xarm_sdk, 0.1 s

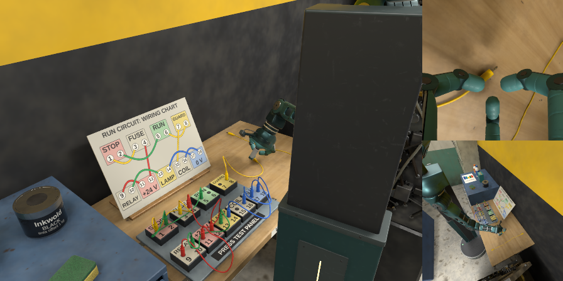R 313 402 38, 25 43 -87, 97 -6 25, 24, tips 0 -20 137, 17 10 137, -18 10 137. Base. Camera -763 -89 757, 73 48 -48, 53 -85 -4
arm.set_servo_cartesian([313.2, 402.4, 38.4, 164.1, -25.7, 93.6])
arm.set_gripper_position(136)
arm.move_thumb(0.0, -20.1, 136.6)
arm.move_index(17.3, 10.0, 136.6)
arm.move_middle(-17.5, 10.1, 136.6)
base.move(0.0, 0.0, 0.0)

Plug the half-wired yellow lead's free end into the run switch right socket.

arm.set_servo_cartesian([314.8, 410.4, 15.3, 163.5, -25.7, 94.6])
arm.set_gripper_position(134)
arm.move_index(17.4, 9.7, 136.6)
arm.move_middle(-17.1, 9.6, 136.6)
